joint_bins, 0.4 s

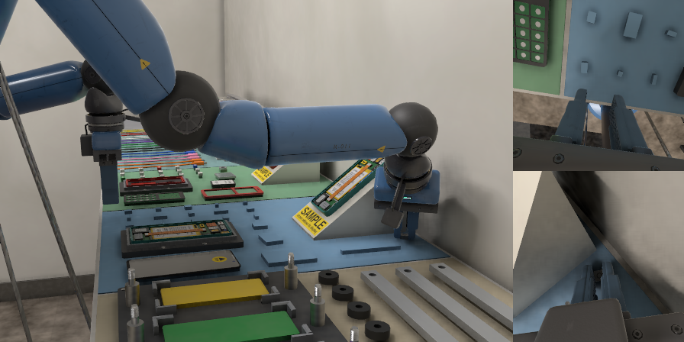R joints -3 29 61 30 -72 -62, 665 -74 12, 27 49 -83, 87 -49 0, 12. L joints -26 -39 142 0 -103 -153, 187 162 39, 0 0 -100, 1 -100 0, 30. Torso joints 699. Base. Camera 224 -891 314, 22 95 -22, 97 -23 0

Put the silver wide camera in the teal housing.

128 125 136 127 124 130 0 128 128 128 128 128 128 81 128 128 128 128
